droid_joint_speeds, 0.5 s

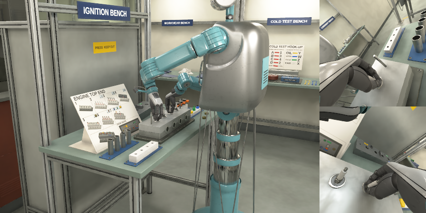R joints 17 3 -59 103 -23 -103 78, 362 -25 106, 0 1 -100, 90 -43 0, 3, tips 13 38 124, 25 58 126, 6 53 124. L joints 66 17 -94 73 88 -104 -148, 366 148 108, 0 0 -100, 89 -46 0, 4, tips 18 -37 124, 24 -55 125, 6 -56 125. Torso joints 450. Base. Camera -393 1513 572, 46 -85 -25, -88 -48 0

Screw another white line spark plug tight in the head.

[0.00, 0.00, 0.00, -0.01, 0.00, 0.00, 0.01, 0.93, -0.013, -0.033, 0.010, 0.005, 0.022, 0.007, 0.000, 0.011, 0.003, 0.00, 0.00, 0.00, 0.01, -0.01, -0.01, -0.01, 0.92, 0.007, 0.030, 0.009, 0.003, -0.014, 0.004, 0.001, -0.017, 0.006, 0.000, 0.000, 0.000, 0.000]
